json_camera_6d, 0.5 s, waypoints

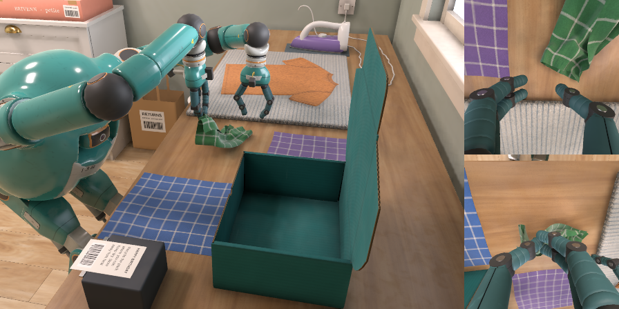R -89 -122 1132, 5 78 62, 18 -62 77, 0, tips 0 -7 146, 12 0 147, -12 4 146. L 67 -135 1270, -2 89 46, -97 -12 19, 41, tips 0 29 145, 12 -28 147, -12 -29 147. Base. Camera 1382, 0 -85 -53
{"right": {"position": [-0.089, -0.122, 1.132], "rotation": [-0.982, -0.077, 0.174, 0.184, -0.616, 0.766], "gripper": 0.000, "thumb": [0.000, -0.007, 0.146], "index": [0.012, 0.000, 0.147], "middle": [-0.012, 0.004, 0.146]}, "left": {"position": [0.067, -0.135, 1.270], "rotation": [-0.222, 0.447, -0.866, -0.975, -0.117, 0.190], "gripper": 0.041, "thumb": [0.000, 0.029, 0.145], "index": [0.012, -0.028, 0.147], "middle": [-0.012, -0.029, 0.147]}, "base": [0.000, 0.000, 0.000]}

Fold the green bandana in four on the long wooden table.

{"right": {"position": [-0.083, -0.152, 1.103], "rotation": [-0.989, 0.136, -0.060, -0.137, -0.681, 0.719], "gripper": 0.000, "thumb": [0.000, 0.025, 0.125], "index": [0.012, -0.024, 0.131], "middle": [-0.012, -0.019, 0.133]}, "left": {"position": [0.064, -0.179, 1.280], "rotation": [-0.221, 0.390, -0.894, -0.975, -0.117, 0.190], "gripper": 0.040, "thumb": [0.000, 0.029, 0.145], "index": [0.012, -0.028, 0.147], "middle": [-0.012, -0.028, 0.147]}, "base": [0.000, 0.000, 0.000]}
